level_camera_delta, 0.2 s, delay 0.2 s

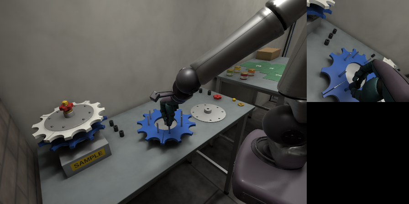R 31 391 549, 0 100 0, -39 0 92, 14, tips 15 32 124, 24 60 125, 7 62 125, -10 43 56, -22 41 51. Base. Camera 1374, -4 48 88, 100 8 0

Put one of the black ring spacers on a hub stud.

R500544500500500500486t502516495i498492497m500492497r500500500l500500500 B500500500
